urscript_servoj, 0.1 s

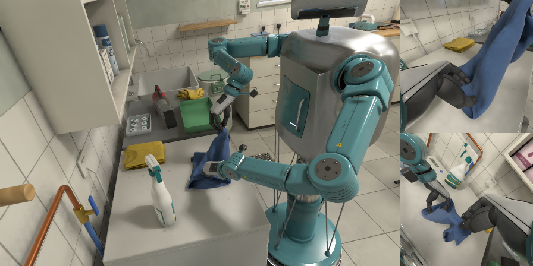R joints 95 23 -97 124 50 -82 90, 411 -14 1048, 0 0 -100, 97 26 0, 0, tips 13 41 125, 22 50 126, 6 53 125. L joints 58 43 -83 95 77 -29 25, 456 73 890, -26 -46 -85, -87 49 0, 37, tips 16 -21 124, 21 -73 125, 4 -74 125. Torso joints 374. Base. Camera 578 795 1555, -8 -84 -53, -98 16 -10
servoj([1.6639, 0.4054, -1.6942, 2.1578, 0.8663, -1.4373, 1.5724]) # right
rq_move(255) # right
set_thumb([0.013, 0.041, 0.125]) # right
set_index([0.022, 0.050, 0.126]) # right
set_middle([0.006, 0.053, 0.125]) # right
servoj([1.0171, 0.7466, -1.4477, 1.6511, 1.3504, -0.5003, 0.4383]) # left
rq_move(157) # left
set_thumb([0.016, -0.021, 0.124]) # left
set_index([0.021, -0.073, 0.125]) # left
set_middle([0.004, -0.074, 0.125]) # left
set_torso([0.374])
set_base([0.000, 0.000, 0.0000])

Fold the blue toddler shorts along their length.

set_thumb([0.019, 0.075, 0.107]) # right
set_index([0.018, 0.026, 0.113]) # right
set_middle([0.005, 0.042, 0.119]) # right
servoj([1.0135, 0.7426, -1.4488, 1.6462, 1.3477, -0.4972, 0.4378]) # left
rq_move(173) # left
set_thumb([0.015, -0.023, 0.124]) # left
set_index([0.021, -0.069, 0.125]) # left
set_middle([0.004, -0.069, 0.125]) # left
